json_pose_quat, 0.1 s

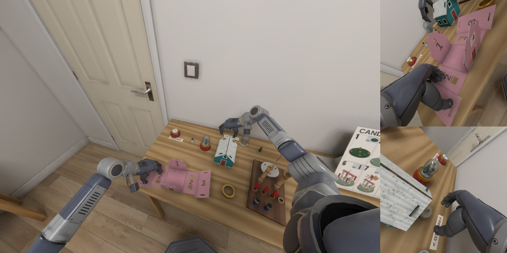R 627 -347 863, 11 -9 -99, 59 81 0, 60, tips 15 9 125, 24 84 126, 6 84 125, -10 40 66, -22 39 60. L 446 122 816, 0 0 -100, -56 83 0, 58, tips 14 -10 124, 21 -83 125, 4 -83 125, -12 -87 122, -27 -88 110. Base. Camera 113 -15 1439, 73 -12 -67, -17 -99 0
{"right": {"position": [0.627, -0.347, 0.863], "rotation": [0.068, 0.308, 0.949, -0.023], "gripper": 0.060, "thumb": [0.015, 0.009, 0.125], "index": [0.024, 0.084, 0.126], "middle": [0.006, 0.084, 0.125], "ring": [-0.010, 0.040, 0.066], "little": [-0.022, 0.039, 0.060]}, "left": {"position": [0.446, 0.122, 0.816], "rotation": [0.001, -0.292, 0.956, -0.001], "gripper": 0.058, "thumb": [0.014, -0.010, 0.124], "index": [0.021, -0.083, 0.125], "middle": [0.004, -0.083, 0.125], "ring": [-0.012, -0.087, 0.122], "little": [-0.027, -0.088, 0.110]}, "base": [0.000, 0.000, 0.000]}

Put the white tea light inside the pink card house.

{"right": {"position": [0.611, -0.332, 0.849], "rotation": [0.012, 0.305, 0.952, -0.006], "ring": [-0.010, 0.041, 0.066], "little": [-0.021, 0.039, 0.060]}, "left": {"position": [0.444, 0.123, 0.805], "rotation": [-0.003, -0.290, 0.957, 0.008], "gripper": 0.061, "thumb": [0.015, -0.010, 0.125], "index": [0.021, -0.085, 0.126], "middle": [0.004, -0.085, 0.125], "ring": [-0.012, -0.086, 0.122], "little": [-0.027, -0.088, 0.109]}}
